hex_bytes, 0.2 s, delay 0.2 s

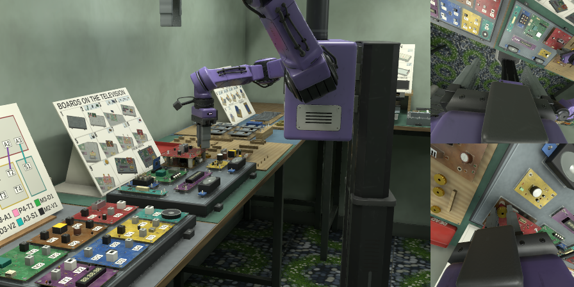R -37 379 1764, 0 100 0, 43 0 -90, 21. L -106 -12 1342, 0 100 0, 13 0 99, 94. Base. Camera 1275, 0 21 98, 100 -1 0

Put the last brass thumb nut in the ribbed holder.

800800800800800800FF7800800800800800800000800800800
